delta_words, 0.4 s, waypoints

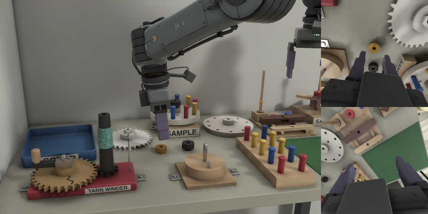R 409 204 927, 0 100 0, 98 0 -18, 94. L 6 333 827, 13 99 1, -8 1 100, 41. Base. Camera 388, 0 31 95, 100 0 0

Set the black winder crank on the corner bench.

R right 0 tipaway 0 L right 2 down 1 near 1 tipleft 7 B500500500
